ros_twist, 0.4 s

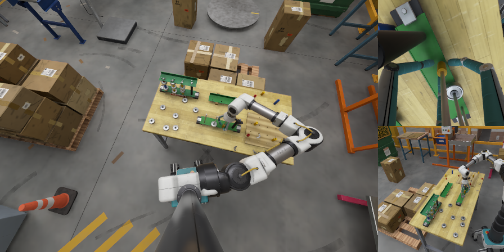R 390 -335 50, -1 2 -100, -26 97 3, 34, tips 0 -23 199, 20 11 200, -20 12 199. Base. Camera 41 -18 1048, 36 -4 -93, -13 -99 -1

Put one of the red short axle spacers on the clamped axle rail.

twist: {linear: {x: 0.000, y: 0.000, z: 0.140}, angular: {x: 0.00, y: 0.00, z: 0.00}}
gripper: {position: 0.033}
thumb: {thumb_x: 0.000, thumb_y: 0.000, thumb_z: 0.000}
index: {index_x: 0.000, index_y: 0.000, index_z: 0.000}
middle: {middle_x: 0.000, middle_y: 0.000, middle_z: 0.000}
cmd_vel: {linear: {x: 0.000, y: 0.000}, angular: {z: 0.000}}
